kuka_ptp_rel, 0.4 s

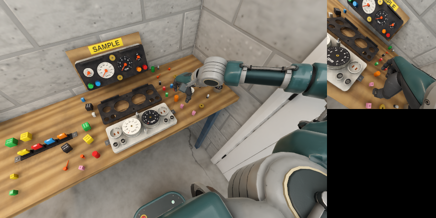R joints 92 85 -109 124 55 -46 44, 462 -286 107, 0 1 -100, 99 16 0, 42, tips 15 8 124, 15 86 125, 6 43 74, -10 40 66, -22 39 59. Torso joints 738. Base. Camera 117 -36 599, 52 -24 -82, -43 -90 0

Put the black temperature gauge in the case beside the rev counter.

PTP_REL {A1 -1.63, A2 6.39, A3 2.61, A4 -10.25, A5 10.39, A6 4.31, A7 -13.67}
GRIP(42.1)
